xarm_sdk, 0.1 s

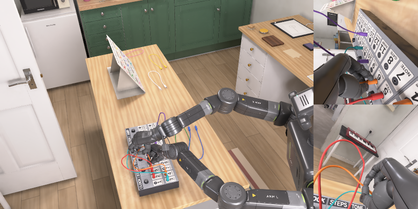R 782 -50 175, 34 2 -94, 94 7 34, 0, tips 18 40 107, 19 52 109, 6 45 63, -10 43 56, -22 42 51. L 724 -80 84, 57 18 -80, -31 95 -1, 0, tips 7 -43 123, 25 -56 127, 4 -51 126, -10 -43 56, -22 -42 51. Base. Camera 535 861 1213, 11 -77 -63, -99 -9 -6
right.set_servo_cartesian([781.7, -50.1, 174.9, 160.1, 0.0, 94.1])
right.set_gripper_position(0)
right.move_thumb(17.7, 40.1, 107.1)
right.move_index(19.0, 52.3, 108.7)
right.move_middle(6.1, 45.1, 63.1)
right.move_ring(-10.4, 43.0, 56.2)
right.move_little(-22.2, 42.0, 51.2)
left.set_servo_cartesian([724.5, -79.6, 83.9, -179.0, 37.0, -161.1])
left.set_gripper_position(0)
left.move_thumb(6.8, -43.2, 123.0)
left.move_index(25.3, -55.7, 127.1)
left.move_middle(4.3, -51.2, 125.8)
left.move_ring(-10.4, -42.8, 56.1)
left.move_little(-22.2, -41.6, 50.9)
base.move(0.0, 0.0, 0.0)

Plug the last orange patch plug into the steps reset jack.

right.set_servo_cartesian([782.7, -49.8, 173.7, 160.2, 0.1, 94.1])
right.set_gripper_position(164)
right.move_thumb(15.6, 18.1, 110.1)
right.move_index(15.9, 74.9, 110.7)
right.move_middle(6.1, 44.1, 69.1)
right.move_ring(-10.4, 40.9, 63.2)
right.move_little(-21.2, 40.5, 55.7)
left.set_servo_cartesian([727.8, -73.6, 83.0, -180.0, 37.1, -161.3])
left.set_gripper_position(110)
left.move_thumb(14.9, -30.2, 124.0)
left.move_index(25.3, -63.8, 126.0)
left.move_middle(5.7, -64.4, 125.3)
left.move_ring(-10.4, -41.0, 62.7)
left.move_little(-21.1, -39.6, 57.0)
base.move(0.1, 0.1, 0.0)
